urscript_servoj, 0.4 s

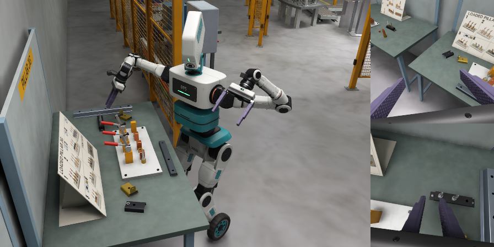R joints 126 82 -109 131 -104 90 72, 428 -385 178, 46 -20 -87, -42 -91 -1, 32. L joints 99 133 -37 140 -61 80 33, 263 417 350, 80 5 -60, 20 -96 19, 128. Torso joints 343. Base. Camera 1419 1337 1130, -60 -63 -49, -72 69 1
servoj([2.1990, 1.4278, -1.9034, 2.2887, -1.8136, 1.5697, 1.2642]) # right
rq_move(191) # right
servoj([1.7302, 2.3223, -0.6430, 2.4371, -1.0702, 1.3951, 0.5825]) # left
rq_move(0) # left
set_torso([0.343])
set_base([0.000, 0.000, 0.0000])

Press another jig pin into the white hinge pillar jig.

servoj([2.1342, 1.5641, -1.8906, 2.0840, -1.8344, 1.5207, 0.9660]) # right
rq_move(189) # right
servoj([1.7284, 2.3217, -0.6419, 2.4378, -1.0716, 1.3950, 0.5841]) # left
